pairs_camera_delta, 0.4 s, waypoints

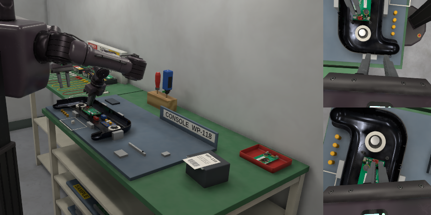R -378 -27 1790, -38 76 53, 57 -26 78, 6. L -522 -121 1827, 16 98 6, -80 17 -57, 30. Base. Camera 664, 4 -94 -34

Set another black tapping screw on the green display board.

R: position x=+1 y=+6 z=+2 rotation rx=+0.3 ry=-0.1 rz=+0.3 grip=-6 | L: position x=+0 y=+0 z=+0 | base forward=+0 left=+0 turn_left=+0.0
